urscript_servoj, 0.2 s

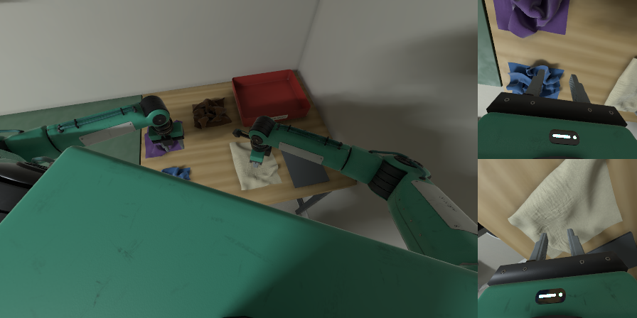R joints 56 10 -90 88 56 -83 -14, 484 63 80, 0 0 -100, 100 7 0, 39. L joints 12 66 -37 118 58 -83 70, 413 391 130, -1 1 -100, 50 -87 -1, 50. Torso joints 786. Base. Head 18 62. Camera 116 23 778, 44 14 -88, 31 -95 0
servoj([0.9743, 0.1683, -1.5667, 1.5296, 0.9799, -1.4527, -0.2432]) # right
rq_move(166) # right
servoj([0.2131, 1.1567, -0.6409, 2.0618, 1.0135, -1.4420, 1.2261]) # left
rq_move(139) # left
set_torso([0.786])
set_base([0.000, 0.000, 0.0000])
set_head([0.3147, 1.0825])

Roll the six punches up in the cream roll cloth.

servoj([0.9962, 0.1218, -1.5861, 1.4764, 1.0038, -1.4386, -0.3929]) # right
rq_move(162) # right
set_head([0.3126, 1.0825])
